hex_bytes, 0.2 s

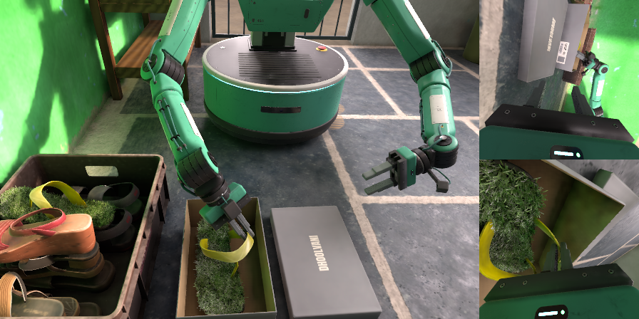R 32 614 491, 55 81 -22, 73 -34 59, 7. L 360 558 624, -90 37 -22, -36 -93 -7, 52. Camera 709, 1 61 79, 100 -2 0

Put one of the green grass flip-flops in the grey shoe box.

82C7E284F7F8802802FFF800800800800800800873
